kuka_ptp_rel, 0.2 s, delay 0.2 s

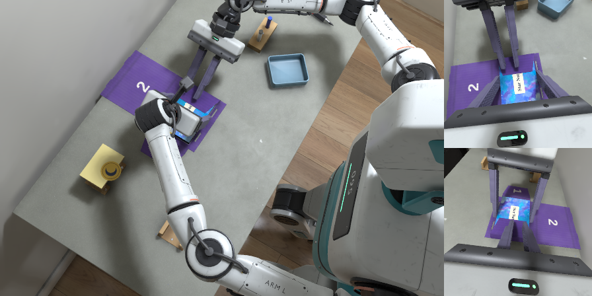R joints 47 58 -45 91 -74 68 -57, 518 -210 835, 18 70 -69, 97 -25 1, 24. L joints 83 -4 -90 50 -69 67 -57, 513 -164 820, -13 -52 -85, -97 25 0, 99. Torso joints 270. Base. Camera 380 318 1940, 2 -34 -94, -95 -29 9

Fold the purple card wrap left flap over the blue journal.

R: PTP_REL {A1 0.01, A2 -0.09, A3 -0.04, A4 -0.13, A5 -0.03, A6 0.02, A7 -0.05}
L: PTP_REL {A1 -0.08, A2 -0.08, A3 0.03, A4 -0.22, A5 0.00, A6 0.05, A7 -0.14}
L: GRIP(116.3)
